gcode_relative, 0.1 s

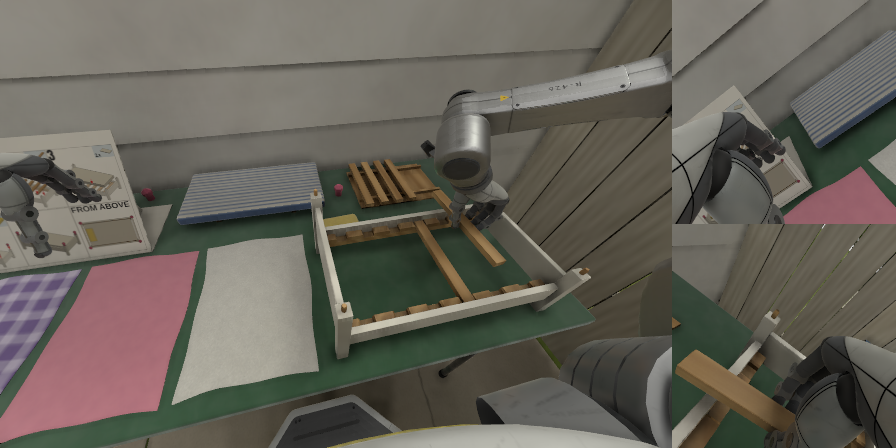R 448 -384 119, 2 -1 -100, 5 -100 1, 19, tips 15 30 134, 26 65 136, 7 66 135, -11 67 131. L 492 353 232, 0 0 -100, -100 0 0, 104, tips 9 10 133, 25 -112 135, 6 -113 135, -11 -113 131. Base. Head -12 46. Camera 132 -16 507, 68 -14 -72, -21 -98 0

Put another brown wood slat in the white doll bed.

T1 G91 G1 X-11.6 Y-0.1 Z-4.2 A0.0 B0.0 C0.0 S4.4
